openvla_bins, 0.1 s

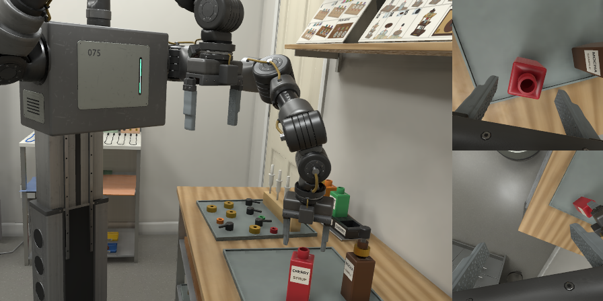R -27 -58 846, -7 97 22, 68 -12 73, 110. L 188 220 1022, -2 93 38, 96 12 -26, 78. Base. Camera 598, 7 -97 -22

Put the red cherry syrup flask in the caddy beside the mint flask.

128 128 128 128 128 128 255 127 138 131 128 128 128 180 128 128 128
